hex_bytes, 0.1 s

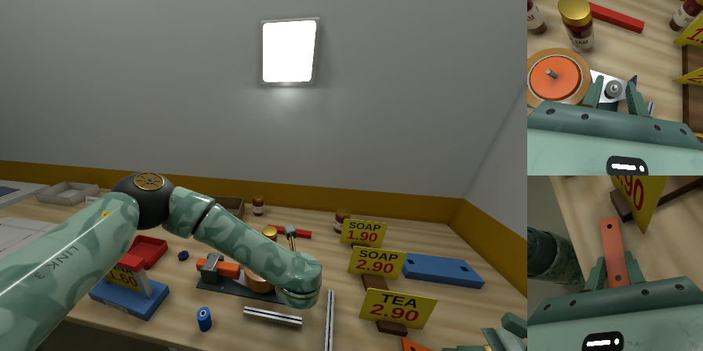R 398 520 178, -63 72 30, 42 -1 91, 33. L 88 450 362, 13 71 69, 98 -1 -18, 39. Base. Camera 1357, 0 42 91, 100 0 0

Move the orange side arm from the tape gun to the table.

800800800800800800CAA7CB800837800800800A47800800800
